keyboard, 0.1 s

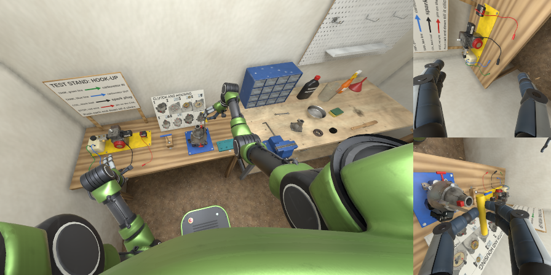R -4 693 579, -77 59 -24, -56 -81 -17, 7, tips 0 -13 144, 12 11 146, -12 12 146. L -457 686 234, -46 65 61, 39 76 -51, 126, tips 0 75 145, 12 -74 147, -12 -74 147. Base. Head -12 58. Camera 1833, 0 85 53, 100 0 0

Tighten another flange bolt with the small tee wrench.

R> a2 s1 e6 x7
